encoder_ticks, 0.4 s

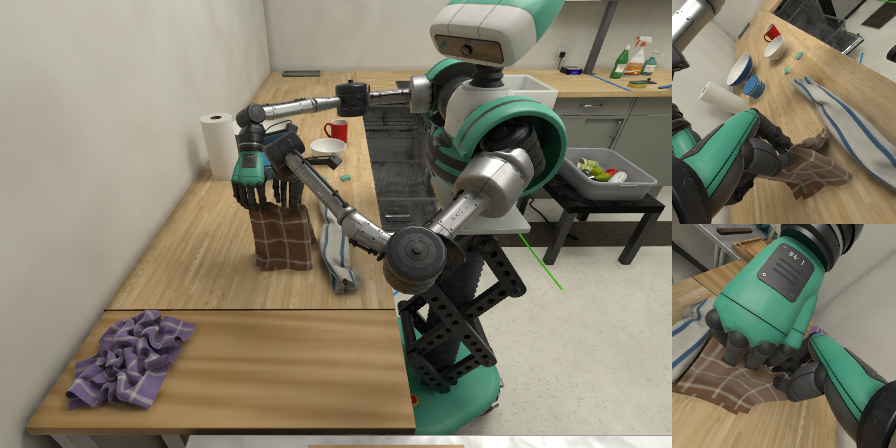R joints 87 6 -80 51 108 -70 -51, 545 91 1079, -1 -1 -100, -4 100 -1, 0, tips 16 35 124, 26 48 125, 4 48 125, -13 47 122, -28 49 109. L joints 59 43 -49 103 90 -79 -41, 459 90 1081, 9 0 -100, -3 100 0, 0, tips 15 -35 125, 23 -50 126, 5 -49 127, -13 -48 123, -27 -49 109. Torso joints 353. Base. Camera 337 856 1557, 2 -82 -57, -100 -2 -1
3036,2113,1137,2631,3279,1251,1466,0,16,35,124,26,48,125,4,48,125,-13,47,122,-28,49,109,2721,2538,1490,3216,3072,1150,1585,0,15,-35,125,23,-50,126,5,-49,127,-13,-48,123,-27,-49,109,353,0,0,2048

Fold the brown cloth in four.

3064,2112,1155,2627,3279,1224,1491,0,18,59,115,19,35,120,5,42,122,-13,47,122,-28,50,109,2759,2525,1505,3203,3094,1111,1591,0,18,-62,114,20,-38,120,5,-40,122,-12,-48,122,-27,-49,109,353,0,0,2048
